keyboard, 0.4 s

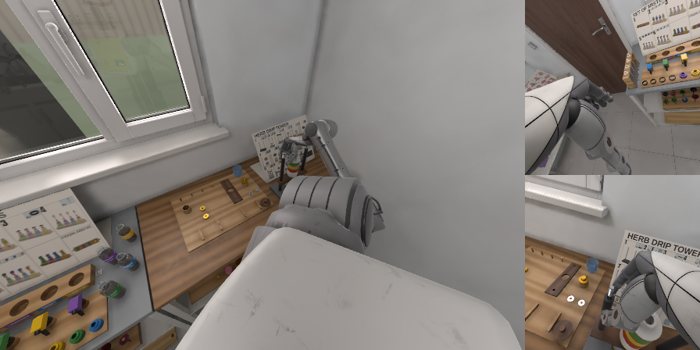R 104 529 652, -34 91 -22, -55 0 84, 18, tips 15 27 134, 16 74 135, 7 47 79, -11 44 71. L -572 402 -387, 0 100 0, 91 0 -41, 104, tips 9 10 133, 25 -112 135, 6 -113 135, -11 -113 131. Base. Head -66 44. Camera 774, 0 70 72, 100 0 0

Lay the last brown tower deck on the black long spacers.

R> r30 x1
